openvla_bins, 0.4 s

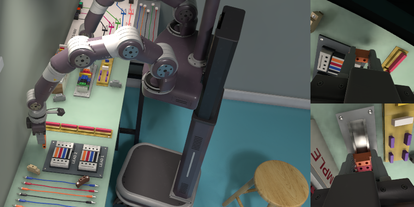R -339 -173 1956, -11 69 72, 99 12 4, 37. L -466 139 1613, -11 69 72, -17 -73 66, 29. Base. Camera 1378, 11 -69 -72

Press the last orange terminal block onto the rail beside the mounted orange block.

128 123 123 128 128 128 101 148 63 143 120 174 176 0 128 128 128
